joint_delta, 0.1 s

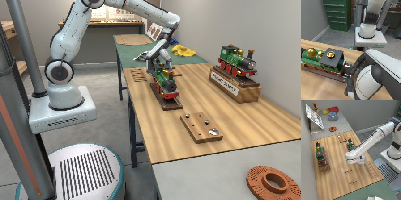R joints 3 25 88 -58 119 167, 526 -148 889, 8 -53 -84, -94 25 -24, 2, tips 24 49 155, 26 82 157, 9 62 98, -14 58 87, -31 57 79. Torso joints 367. Base. Camera 69 -944 1260, 39 79 -48, 90 -44 1

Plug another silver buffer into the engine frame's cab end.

R499497504499497498498t500503499i500497499m500500501r500500500l501499500 B500500500
